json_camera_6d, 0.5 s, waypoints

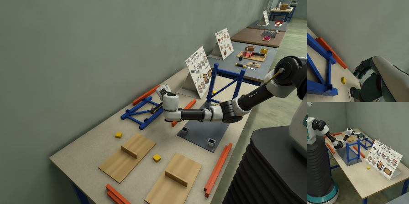R 62 -30 1036, 23 24 94, -51 -79 33, 28, tips 15 25 124, 24 68 125, 6 68 125, -10 40 66, -21 39 59. Base. Camera 679, 0 -83 -56
{"arm": {"position": [0.062, -0.030, 1.036], "rotation": [-0.828, 0.558, 0.062, -0.511, -0.795, 0.328], "gripper": 0.028, "thumb": [0.015, 0.025, 0.124], "index": [0.024, 0.068, 0.125], "middle": [0.006, 0.068, 0.125], "ring": [-0.010, 0.040, 0.066], "little": [-0.021, 0.039, 0.059]}, "base": [0.000, 0.000, 0.000]}

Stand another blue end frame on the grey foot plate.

{"arm": {"position": [-0.024, -0.009, 1.060], "rotation": [-0.934, 0.298, -0.198, -0.349, -0.638, 0.687], "gripper": 0.028, "thumb": [0.015, 0.026, 0.124], "index": [0.024, 0.068, 0.125], "middle": [0.006, 0.068, 0.125], "ring": [-0.010, 0.040, 0.066], "little": [-0.021, 0.039, 0.059]}, "base": [0.000, 0.000, 0.000]}
